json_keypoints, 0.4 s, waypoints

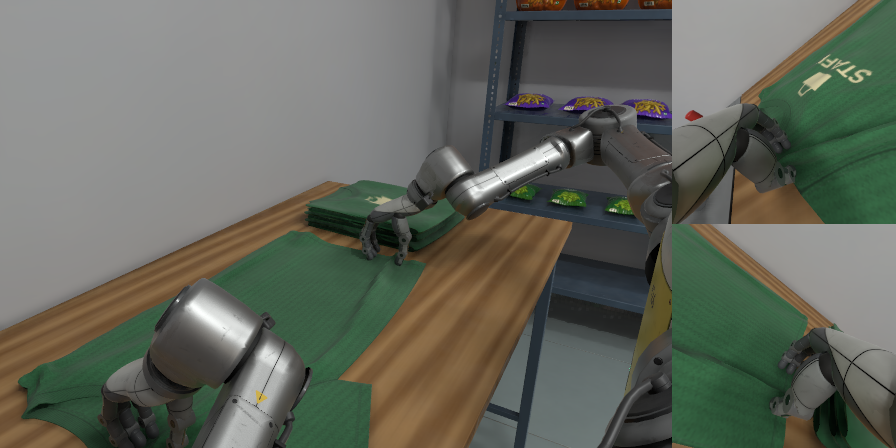R 597 -340 18, 3 0 -100, 100 0 3, 45, tips 14 20 134, 25 81 135, 7 82 135, -11 82 131. L 592 266 16, 4 0 -100, -100 0 -4, 28, tips 15 -30 133, 24 -73 134, 6 -75 135, -11 -73 132. Base. Camera 164 565 475, 49 -80 -36, -85 -52 0
{"right": {"points": [592.8, -340.2, 137.7, 564.0, -340.2, 16.7, 629.3, -340.0, 18.8], "thumb": [13.6, 20.2, 134.2], "index": [25.0, 81.3, 135.3], "middle": [6.7, 82.0, 135.4], "ring": [-11.1, 82.4, 131.4]}, "left": {"points": [587.2, 266.8, 136.2, 568.1, 266.2, 15.4, 615.7, 266.4, 17.3], "thumb": [15.4, -30.4, 132.8], "index": [24.1, -73.1, 134.4], "middle": [6.5, -75.5, 135.1], "ring": [-11.5, -72.9, 131.6]}, "base": [0.0, 0.0, 0.000]}

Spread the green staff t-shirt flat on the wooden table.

{"right": {"points": [596.1, -341.7, 132.7, 580.6, -341.7, 12.1, 620.3, -341.6, 13.5], "thumb": [14.9, 39.2, 130.3], "index": [23.9, 71.0, 133.8], "middle": [6.7, 76.8, 133.9], "ring": [-11.1, 76.4, 131.4]}, "left": {"points": [591.2, 266.5, 133.5, 568.8, 266.1, 12.5, 623.1, 266.3, 14.7], "thumb": [14.4, -24.9, 133.7], "index": [25.3, -75.4, 135.7], "middle": [6.5, -75.6, 135.7], "ring": [-11.5, -76.1, 131.7]}, "base": [0.0, -0.1, 0.000]}
